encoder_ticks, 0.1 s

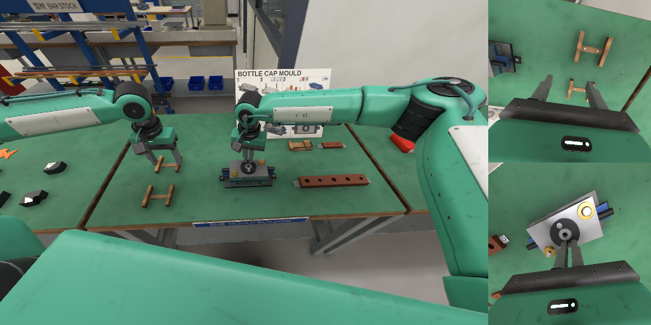R joints 98 9 -101 95 -83 79 -94, 524 69 91, 0 0 -100, 3 100 0, 8. L joints 110 71 -108 130 96 -88 70, 429 327 137, -1 0 -100, -22 98 1, 67. Torso joints 608. Camera 131 16 544, 63 11 -77, 17 -98 0
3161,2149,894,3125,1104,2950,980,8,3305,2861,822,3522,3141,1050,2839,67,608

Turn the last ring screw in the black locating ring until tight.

3174,2147,878,3124,1117,2935,1317,0,3304,2861,822,3522,3141,1051,2839,67,608
